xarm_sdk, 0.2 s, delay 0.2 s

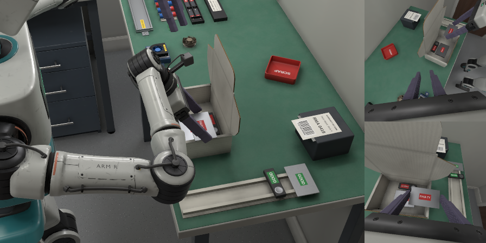R 515 -25 114, 53 -6 -84, -10 -99 1, 99. L 552 282 216, 22 -39 -89, -87 -50 0, 30. Base. Camera 179 -897 1061, 22 67 -71, 95 -31 0
right.set_servo_cartesian([515.0, -25.3, 114.3, 179.5, -32.4, -5.5])
right.set_gripper_position(657)
left.set_servo_cartesian([552.2, 281.7, 216.1, 179.9, -26.7, -60.1])
left.set_gripper_position(201)
base.move(0.0, 0.0, 0.0)

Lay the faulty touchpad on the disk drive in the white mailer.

right.set_servo_cartesian([516.4, 54.0, 110.1, 179.9, -32.7, -5.6])
right.set_gripper_position(533)
left.set_servo_cartesian([552.2, 281.6, 216.2, 179.9, -26.8, -60.1])
base.move(-0.3, 0.0, 0.0)
